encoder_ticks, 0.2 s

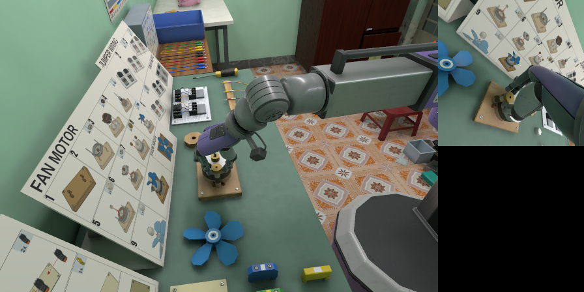R joints -10 95 193 -22 -64 21, 814 80 86, -4 -17 -98, 98 -18 -1, 25, tips 15 27 122, 24 66 123, 6 67 122, -8 30 72, -16 30 61. Torso joints 532. Base. Camera 816 528 538, -2 -76 -65, -99 9 -7
1932,3127,193,1794,1319,2291,25,15,27,122,24,66,123,6,67,122,-8,30,72,-16,30,61,532,0,0,2048

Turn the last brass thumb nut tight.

1986,3128,177,2045,1401,1869,30,14,25,122,24,68,123,6,69,122,-8,30,73,-16,30,63,532,0,0,2048
